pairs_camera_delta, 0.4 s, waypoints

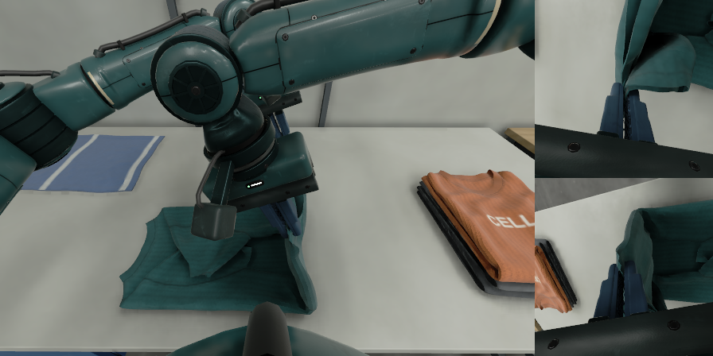R 29 64 309, 39 69 61, -92 29 26, 4. L 34 -76 464, 36 69 63, -93 26 25, 4. Base. Head 0 42. Camera 1334, 0 -74 -67

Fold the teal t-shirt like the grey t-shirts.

R: position x=-49 y=+17 z=+17 rotation rx=-0.1 ry=+2.9 rz=-3.2 grip=-3 | L: position x=-49 y=+18 z=+17 rotation rx=-0.3 ry=+3.3 rz=-3.0 grip=-2 | base forward=+0 left=+0 turn_left=+0.0 | head pan=+0.0 tilt=-0.1
